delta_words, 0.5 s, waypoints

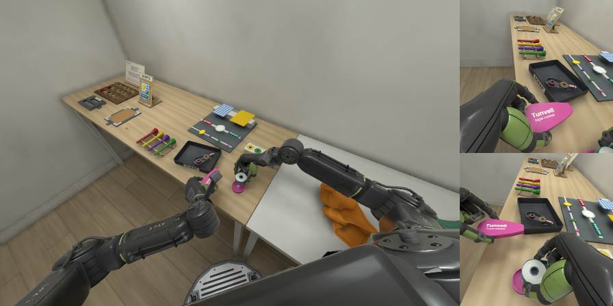R 44 529 348, -35 89 -28, -63 0 78, 26, tips 15 18 124, 15 74 125, 6 45 63, -10 43 56, -22 42 51. L -83 521 312, 34 73 60, 87 -1 -49, 31, tips 16 -15 124, 16 -77 126, 6 -45 62, -10 -43 56, -22 -41 51. Base. Camera 1398, 0 75 67, 100 0 0

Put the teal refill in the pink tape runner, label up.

R left 2 down 10 near 4 tipaway 0 close 14t501512498i501488498m500500500r500500500l500500500 L right 0 tipaway 0 close 15t502476495i501524495m500500500r500500500l500500500
